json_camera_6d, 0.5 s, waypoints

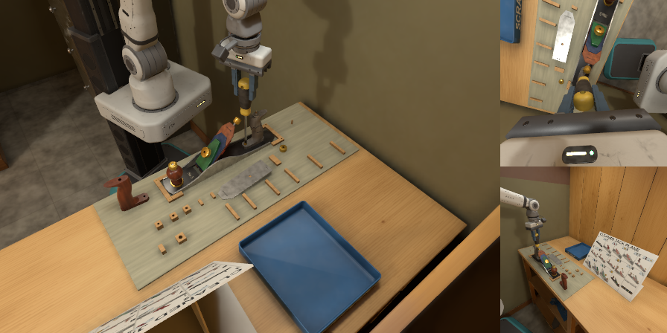R -12 -182 805, -1 66 75, -88 -37 31, 31. Camera 1510, 1 -66 -75
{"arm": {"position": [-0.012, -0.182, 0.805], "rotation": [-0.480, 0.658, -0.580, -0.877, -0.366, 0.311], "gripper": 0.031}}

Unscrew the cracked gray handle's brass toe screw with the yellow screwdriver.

{"arm": {"position": [-0.011, -0.183, 0.803], "rotation": [0.505, 0.653, -0.565, -0.863, 0.377, -0.336], "gripper": 0.021}}
